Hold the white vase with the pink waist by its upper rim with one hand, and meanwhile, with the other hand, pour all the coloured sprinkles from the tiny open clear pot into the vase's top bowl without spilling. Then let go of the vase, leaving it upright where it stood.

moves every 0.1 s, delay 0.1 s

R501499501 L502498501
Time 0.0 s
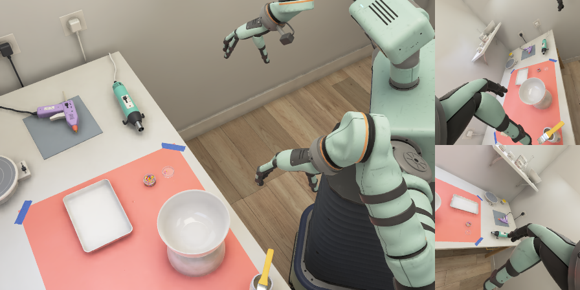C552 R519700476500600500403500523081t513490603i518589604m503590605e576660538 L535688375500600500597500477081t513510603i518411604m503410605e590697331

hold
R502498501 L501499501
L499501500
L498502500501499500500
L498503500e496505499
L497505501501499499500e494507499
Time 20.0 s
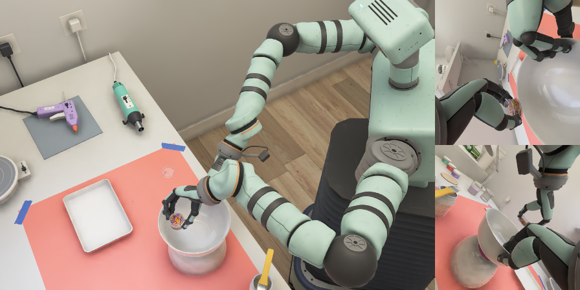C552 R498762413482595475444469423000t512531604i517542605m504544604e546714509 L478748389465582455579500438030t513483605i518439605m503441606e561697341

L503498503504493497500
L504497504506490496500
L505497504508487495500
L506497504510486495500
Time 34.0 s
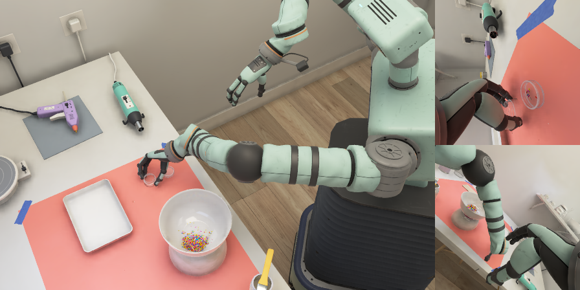C552 R520727467488599493414486452070t513498605i518580606m503581606e566679553 L451796450466579449584501445033t512485605i518439606m503441605e519717409

Lt500502500i500497500m500497500
Lt500507500i500492500m500490500
Lm501491500
hold
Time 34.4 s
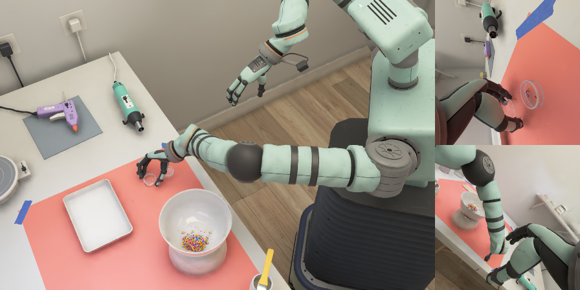C552 R520727467488599493414486452070t513498605i518580606m503581606e566679553 L451796450466579449584500445043t512489605i518433606m502434606e519717409

Lm501498500
Lt501500500
hold
L501495500t500501500i500499500m500499500
L501488500
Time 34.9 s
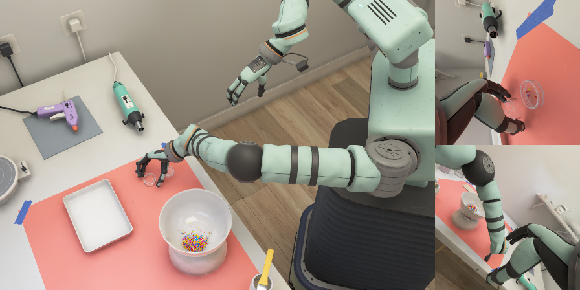C552 R520727467487599493414486452070t513498605i518580606m503581606e566679553 L451796450466579449584500445050t513492605i518430606m504430606e519717409

L501479500500500499500t500504500i500497500m500496500
L501470499501500499500
L502462500503500498500t500505500i499495500m500495500e503475492
L501455499505500496500
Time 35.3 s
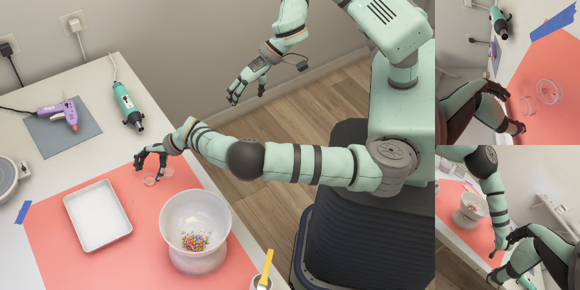C552 R520727467488599493414486452070t513498605i518580606m503581606e566679553 L450786450467580450584500445056t513495605i518427606m503426606e519712406

L500453499507500495500t500504500i500496500m500496500
L500455499508500495500
L500462499507500496500i500498500
L501471499506500496500
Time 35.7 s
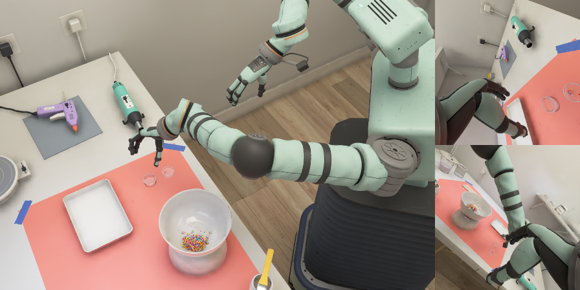C552 R520727467487599493414486452070t513498605i518580606m503581606e566679553 L450767450473587459584500445064t513499605i518423606m503422606e521700400

L501481500504500497500
L501491500
hold
hold
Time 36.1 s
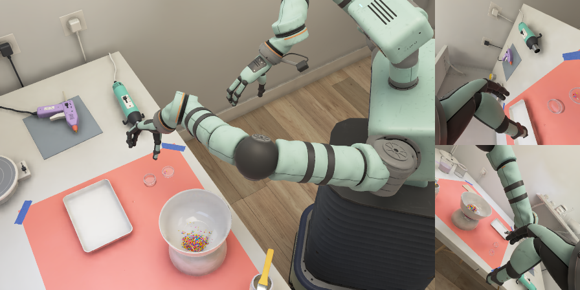C552 R520727467488599493414486452070t513498605i518580606m503581606e566679553 L450761450476590463583500445065t513500605i518422606m503422606e523697396

hold
hold
hold
L502499499
R501499500
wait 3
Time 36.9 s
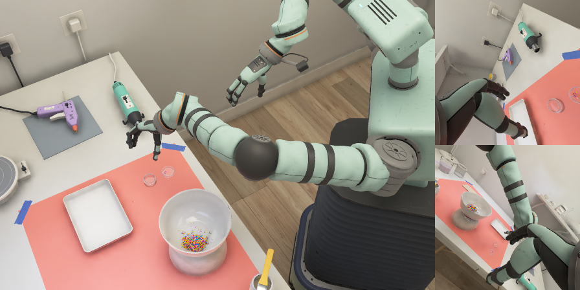C552 R520727467487599493414486452070t513498605i518580606m503581606e566679553 L451761450476590463583500445065t513500605i518422606m503422606e523697396

hold
hold
hold
hold
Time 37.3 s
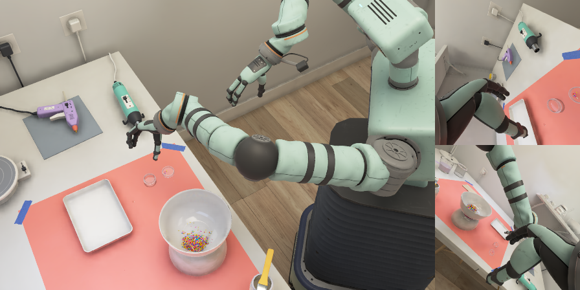C552 R520727467488599493414486452070t513498605i518580606m503581606e566679553 L451761450476590463583500445065t513500605i518422606m503422606e523697396

hold
hold
hold
hold
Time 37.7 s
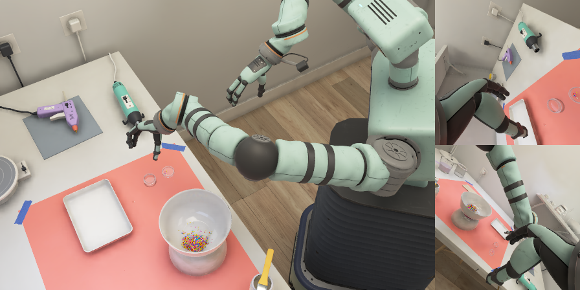C552 R520727467488599493414486452070t513498605i518580606m503581606e566679553 L451761450476590463583500445065t513500605i518422606m503422606e523697396

done
